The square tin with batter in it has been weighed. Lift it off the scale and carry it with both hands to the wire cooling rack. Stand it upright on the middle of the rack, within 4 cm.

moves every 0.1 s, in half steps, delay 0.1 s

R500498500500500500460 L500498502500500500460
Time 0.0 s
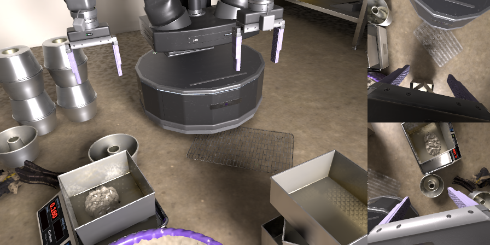C534 R431592455500600500405500468110e440470521 L546585448500600500595500532110e563482523

R508504488500498500460 L488502502500494502460
R522514466500496502460 L468508502502486506460
R534524446500496504500 L450514502502476510500
R540530434500494504500 L436520502502470512500
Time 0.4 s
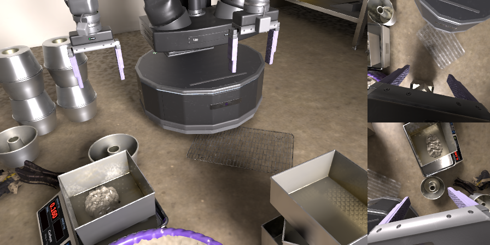C534 R434594450499600501406499466108e441471517 L541586448497600501592502539105e562482522

R544530428500494504460 L428522502502468514460
R542530430500494504460 L428520502502468514460
R542528434500494504460 L428518502502468514462
R538528436500494504468 L428520502504468514500
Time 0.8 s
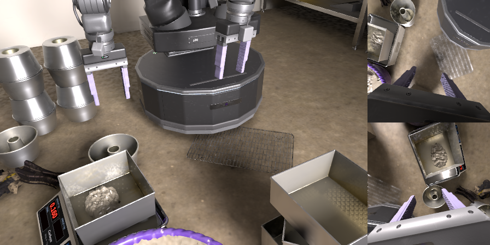C534 R443601435496600502408497462072e444478501 L525591448487599501579510561069e557485520

R536526440500494502500 L428520500504468514500
R536524442500496502500 L428520500502468514500
R534522444500496504500 L428520500502468514500
R532522446498494504500 L430520502502466514500
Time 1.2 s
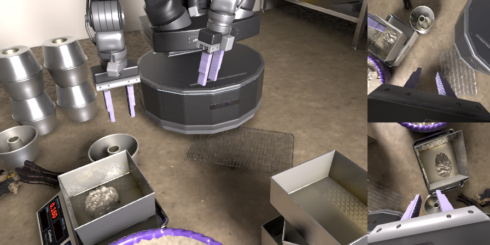C534 R451607421494600503409496458044e449487488 L509596448477597499560515579044e552488517

R530522450498494502500 L428518500502466514500
R530520454500496502500 L428518500502468514500
R526518458500496502500 L428520500502468514500
R524516460 L430520500502468514500
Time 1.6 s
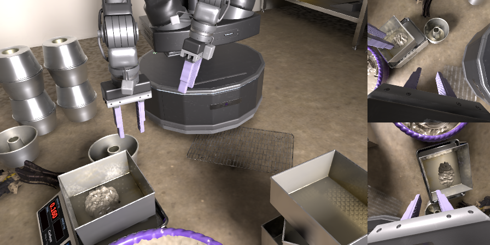C534 R458613410492600504411494455044e455497479 L493601448468595494536517592044e546491516

R522516462500498502500 L430520500502468514500
R522514464500496502500 L428518500502468514500
R520512468498496502500 L430518500502466514500
R518512472498498502500 L430518498502466514500
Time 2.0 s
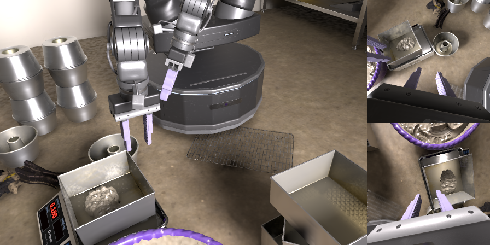C534 R463616402491600504412494453044e459506473 L477606447461591488510517598044e539495516

R516510474500498502500 L430518498502468514500
R514508476500498502500 L430520500502468514500
R512506480 L432518500502468514500
R510506484500498502500 L432518498502468514500
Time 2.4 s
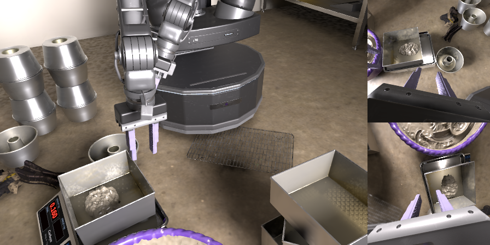C534 R466619396489599504413493452044e463514470 L461611447456587479483515597044e530499516

R508504488 L432518498502466514500
R506502492 L432518498502466512500
R504500494 L440516498500472510500
L454512500500480510500
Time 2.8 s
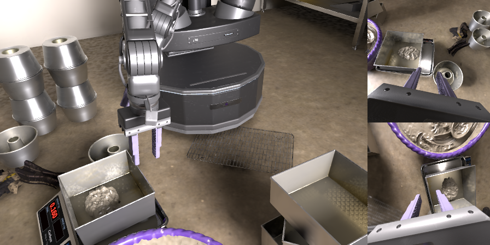C534 R468620394489599504413492451044e465519468 L446615446455584470458510590044e519506519

L472506500500488506500
hold
hold
L500496502500500502500
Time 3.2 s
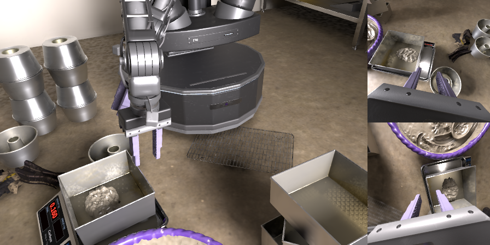C534 R468620393489599504413492451044e466520468 L441617446454582467451508587044e514510522

L500498502
hold
hold
hold
R500496502 L502496502
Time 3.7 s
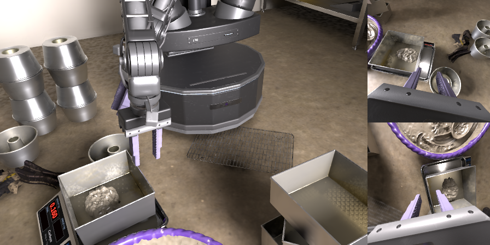C534 R468620393489599504413492451044e466520468 L441617446454582467451507587044e514510521

hold
hold
hold
L500500500
R502508500e498512500 L500510500e498514502
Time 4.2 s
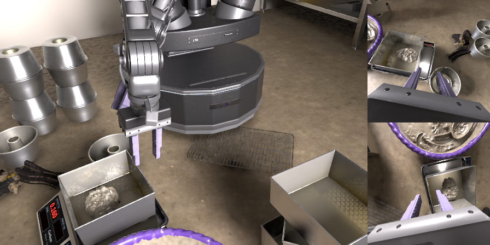C534 R468620394489599504413492451044e466519468 L441617446454582467451507587044e515509521

R502526500e498530500 L502526500e498530502
R500540502e500542500 L502540502e500542500
R500544502e500544500 L500544502e500546498
R500540500e500542500 L500540500e500544498
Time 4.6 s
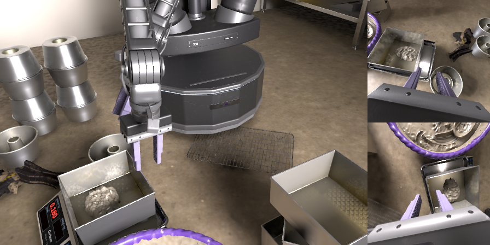C534 R468626394489599504413492451044e465525468 L441623446454582467451507587044e514515521

R500530500e500536500 L500530500e500536502
R500514500e498522502 L500514500e500522504
Le500508502
hold
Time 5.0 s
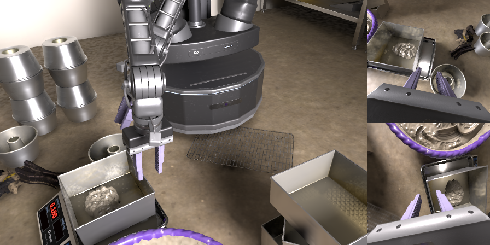C534 R468633393489599504413492451044e465532468 L441630446454582467451507587044e514522522

hold
hold
hold
Le504502496
Le510502490
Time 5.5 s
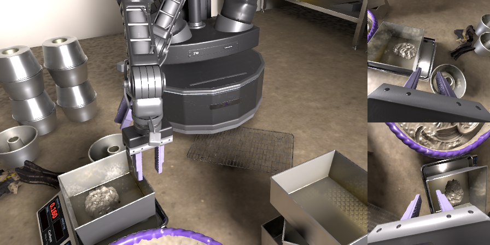C534 R468633393489599504413492451044e465533468 L441630446454582467451507587044e514522522

Le514500488
Le514502488
R500508502 L500500502
R498524504
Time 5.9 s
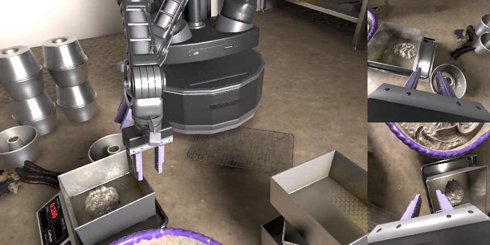C534 R468633393489599504413492451044e465533468 L441629446454582467451507587044e517522519

R494540504500498500500 L498500502498498500500
R492550504 L498502502
R494556504 L498502502
R494558504498500500500 L500502502
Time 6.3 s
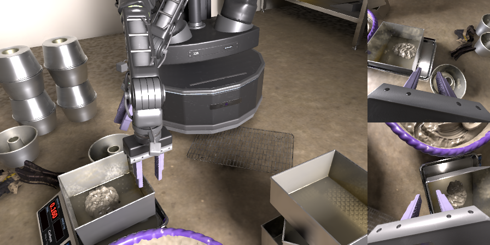C534 R467641394489599504414492450044e465537467 L440630446454582466450508586044e516523520

R494550504
R494536502 L498500502
R496522502
L500500500500500498500
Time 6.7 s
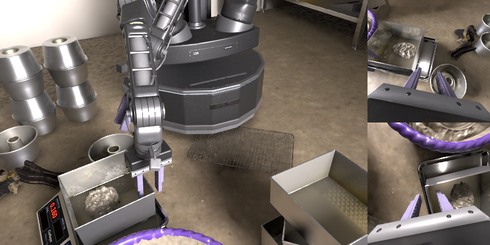C534 R466653395489599504414492450044e465544466 L440631446454582466450508586044e516523520

hold
L500498502
R500498500500500500460 L500496502
R500498500500500500460
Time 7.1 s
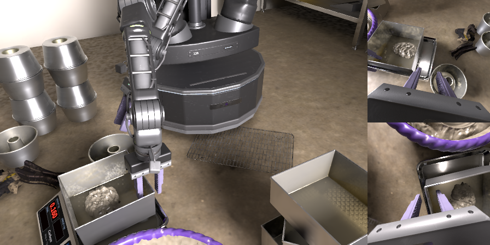C534 R465654395489599503414492450044e465545466 L440631446455582466450508586044e515523520

R500498502500500500460
R500496502498500500460
R500496500498500500466
hold
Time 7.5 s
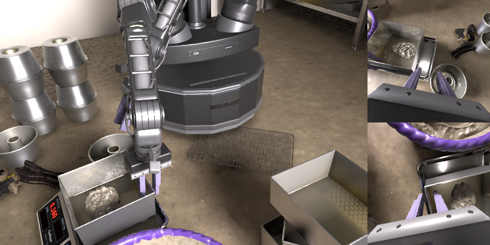C534 R465654395489599503414492450025e465545466 L440631446455582466450508586044e515523520

hold
hold
hold
hold
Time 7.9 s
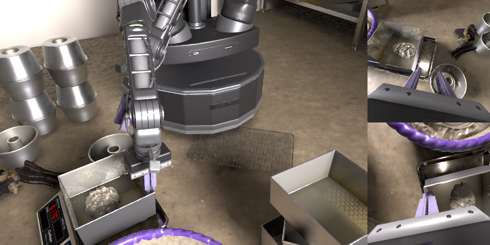C534 R465654395489599503414492450003e465545466 L440631446455582466450508586044e515523520

hold
hold
R496498510
R490500522
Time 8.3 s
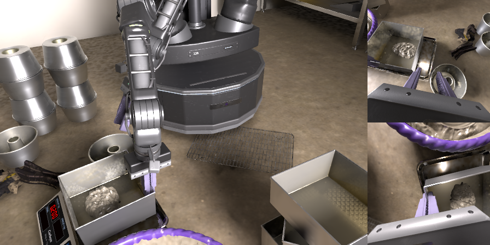C534 R465654395490599503414493450003e465545466 L440631446455582466450508586044e515523520

R486500532
R482500538
R482500542
R482500540
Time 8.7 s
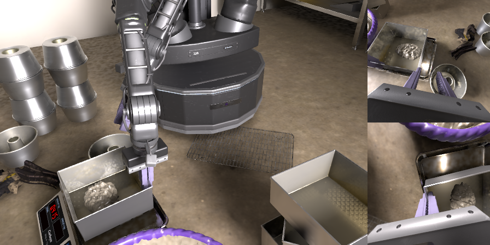C534 R463654401490599503414492450003e462537467 L440631446455582466450508586044e515523520

R486500532
R488500524
R494500514
hold
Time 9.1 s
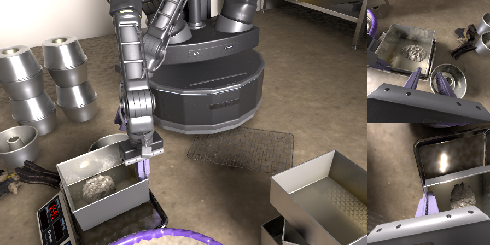C534 R460654408490599503414492450003e459530469 L440631446455582466450508586044e515523520

hold
L492514494
L482532486
L474546482
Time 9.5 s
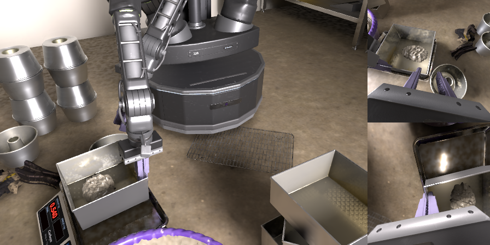C534 R459654408490599503414492450003e459530469 L439632446455582466450508586044e514525520

L468554476e484582488
L468558474
L470554476
L476542482
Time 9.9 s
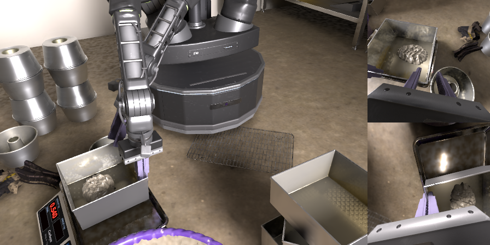C534 R459654408490599503414493450003e459530469 L433644441455583466450508586044e510543518

L482530488
L490514494
L498502498
hold
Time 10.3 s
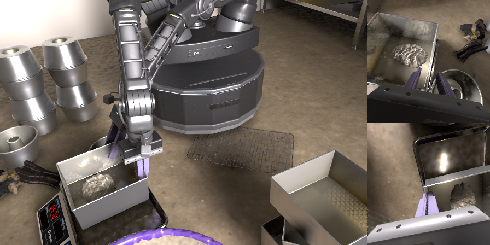C534 R459654409490599503414493450003e459530469 L429651438455583466450508586044e509558519

L502498500500500502460
L500498500500500502460
L500498500498500500460
hold
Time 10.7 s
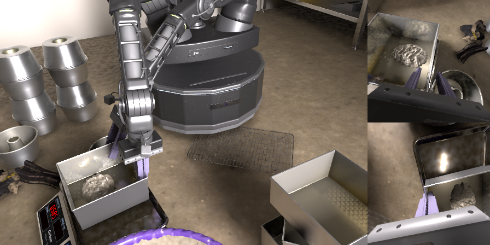C534 R459654409490599503414493450003e459530469 L429651438454582466450508586044e509557518

L500498500500500500460
L500498500500500500466
hold
hold
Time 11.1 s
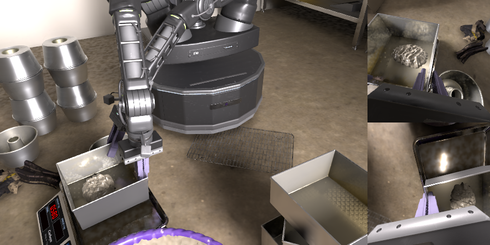C534 R459654409490599503414493450003e459530469 L429651438455582466450508586016e509558518

hold
hold
hold
hold
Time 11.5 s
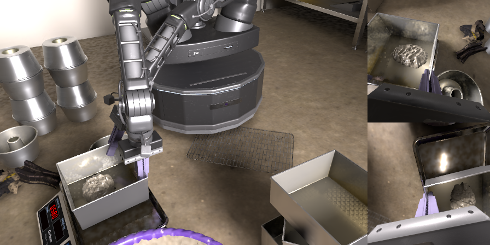C534 R459654409490599503414493450003e459530469 L429652438454582466450508586003e510558518

R500484500 L500482502
R498466500 L500464502
R498446498 L500444500
R500440498 L502436500
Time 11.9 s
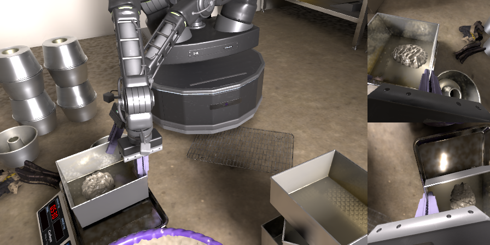C534 R459651409490599503414493450003e459527470 L429648438454582467450507587003e510554518

R500444498 L502442500
R500458498 L502456498
R500476498 L502474500
L500488500
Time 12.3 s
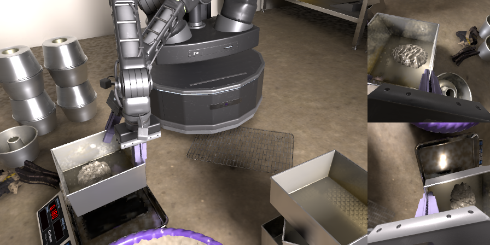C534 R459640409490599503414493450003e458520473 L429637438454582467450507587003e510544518

hold
hold
R510498500500502500500 L516496506496502498500
R524498502500508500500 L534496510496508498500
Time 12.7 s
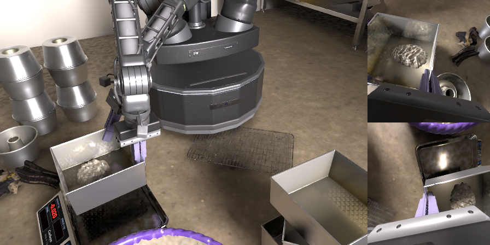C534 R459639409490599503414493450003e458520473 L429636438454582467450507587003e510543519

R538498502500512502500 L556496514498512500500
R550498504500516502500 L572496520498516498500
R558498504498520500500 L586498523496520498500
R564498504498524500500 L596498527498522498500
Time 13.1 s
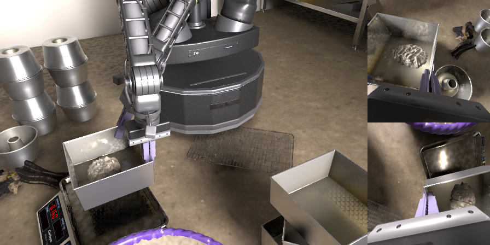C534 R467639409490599505409493459003e463520473 L440637441451582471459507591003e519532513

R566500506500524502500 L600496527498524498500
R566500506500524500500 L600498525498524498500
R564502506498524500500 L600498525498524498500
R562502506498526500500 L602498525498526500500
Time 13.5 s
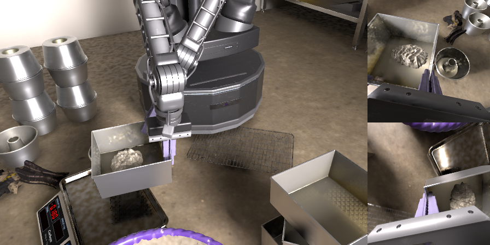C534 R482639411491599507403493478003e470521472 L461637448446582481478508597003e542525505

R562502508498526502500 L602500523498526500500
R562504508498524500500 L600500521498524500500
R560504510498526500500 L602502521498526498500
R558504510498526500500 L602502519498526498500e584508503
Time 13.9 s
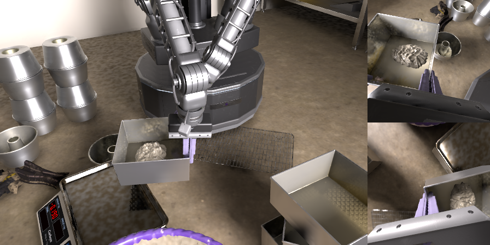C534 R496640413492599509400493499003e478523472 L483638453443582493499507600003e564523503

R558506512498526500500 L602502519498526500500e578512506
R558508514498528502500 L604504517496526500500
R556508514498528502500 L602504517498528500500
R554508516498530500500 L602506515498528500500
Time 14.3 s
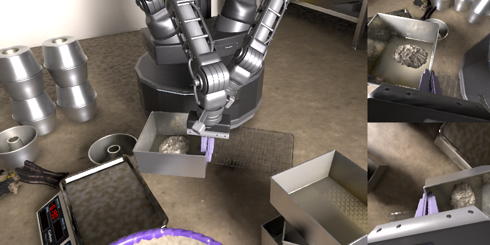C534 R509642416495599510403493521003e486525473 L506639458444583506521508597003e580525505

R554512520498530500500 L602510515496528500500
R552514522500530500500 L602510515496528502500
R550516526500532500500 L602512515498530502500
R548518528500534500500 L602516513498532502500
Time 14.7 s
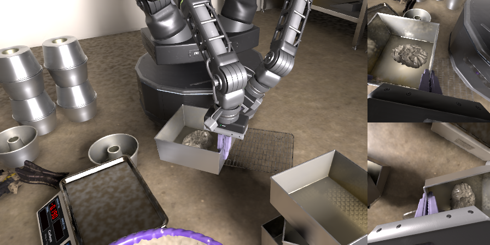C534 R522644420497599511411493544003e493527474 L529642462447583519544507589003e591529507

R546522532500534500500 L598518513496532502500
R542526536500532500500 L592522515496530502500
R536530538500534500500 L586526513496532502500
R532534542500534500500 L582530513498532502500
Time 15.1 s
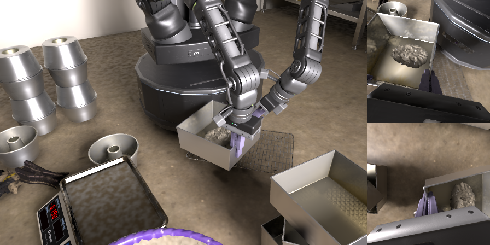C534 R533649428500599511425493566003e499528476 L550646466454583533566507575003e596536507

R530536546500534500500 L576534514498532502500
R528538548500534500500 L572536514498532502500
R526542552500534500500 L568538516498532502500
R524546554500534500500 L564542516498530502500
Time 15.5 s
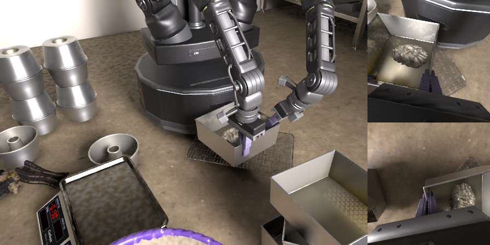C534 R540657437503599511446493584003e505528479 L568655469464583544584508554003e596546506

R516556552500528500500 L548552518498524502500
R508564546502518500500 L530560520500516502500
R500560532502510500500 L514554516500508502500
R494548520500504500500 L504544512498502502500
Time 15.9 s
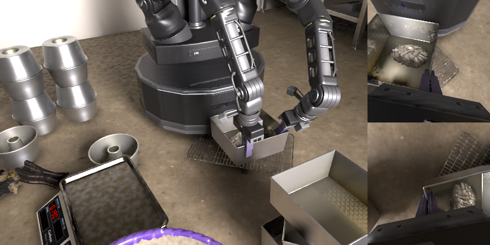C534 R545669448506599510465493594003e511533481 L578667474474583550593508535003e594557505

R492534514 L498530508
R492522510 L498518506e502526502
R494510504 L498506500e504520502
R496504502 Le502510500
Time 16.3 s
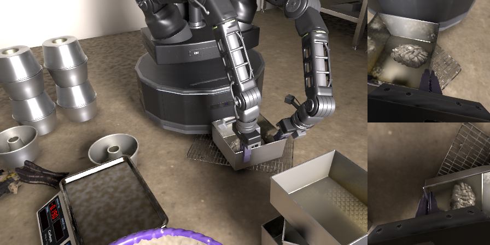C534 R544677451506599509468493594003e513538481 L578675476476583551594508533003e593562505

hold
hold
R494500502500500500515 L500498500500500500515
hold
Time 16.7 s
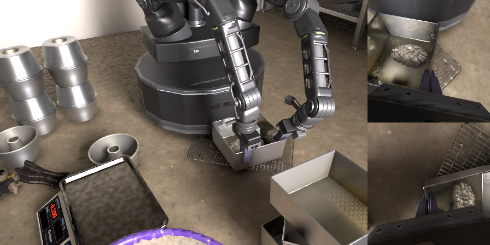C534 R544678451506599509467493594003e513538481 L579675476476583551594508533003e593563505

hold
hold
hold
R500500500
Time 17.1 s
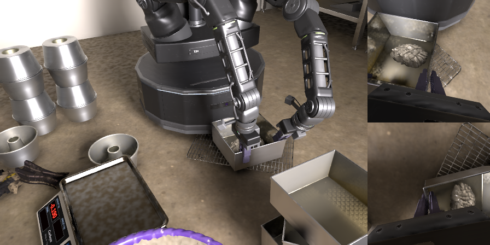C534 R544678452506599509468493594012e513538481 L579675476476583551594507532017e593563505

R500496500500500500526 L498496500500500500526
R500486500 L498486500
R500472498 L500472500
R502456496 L504456500
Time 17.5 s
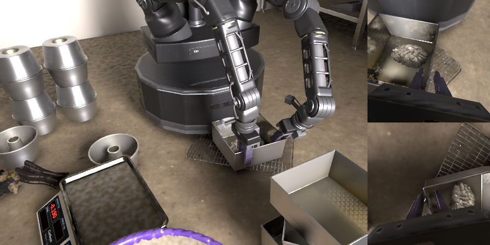C534 R544677452506599510468493594036e512537481 L579674476476582551594507532035e593562505

R502444496 L504444502
R502438496 L504436502
R500436496 L504436504
R502446496 L502446502
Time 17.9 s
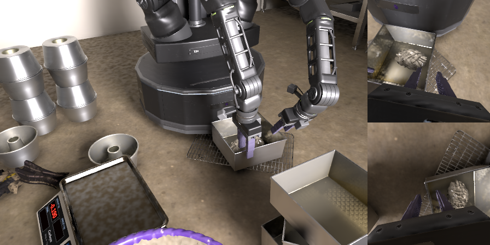C534 R544666451506599509468493594044e511528483 L579663476476583551594507532044e596551506

R500460498 L502460502
R500480500 L502478502
R500492500
hold
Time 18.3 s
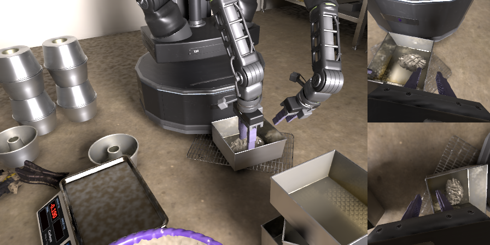C534 R544657450506599509468493594044e510521485 L580654477476583551594507532044e598543507

hold
L500498500
hold
R500500500
R500500498
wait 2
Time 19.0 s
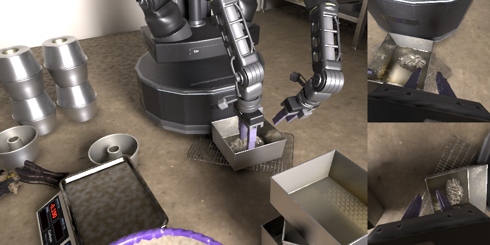C534 R544657450506599510468493594044e510522484 L580654477476582551594507532044e598544507

hold
hold
hold
hold
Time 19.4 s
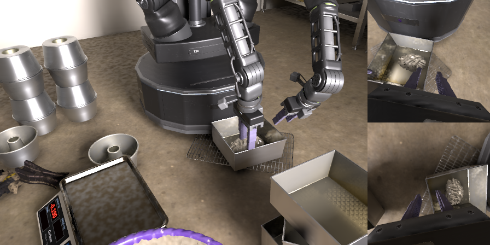C534 R544657450506599510468493594044e510522484 L580654477476582551594507532044e598544507

hold
hold
hold
